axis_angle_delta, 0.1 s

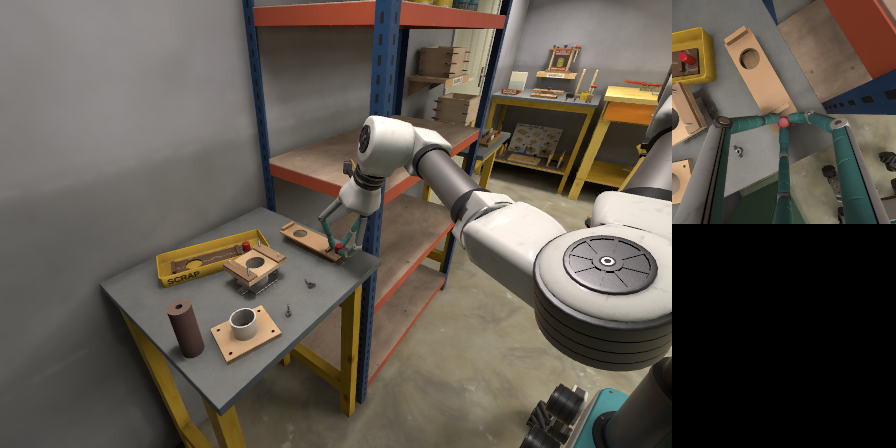R 317 -650 44, 2 -36 -93, -66 70 -28, 13, tips 0 -14 199, 11 6 199, -12 7 199. Base. Camera 724 -187 476, -56 -65 -51, -76 65 0

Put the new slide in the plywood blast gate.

position: 0.0 0.0 3.4; gripper: 0.0; thumb: 0.0 1.6 -0.5; index: -2.1 -1.3 -0.9; middle: 2.0 -1.1 -0.8
base: 0.0 0.0 0.0
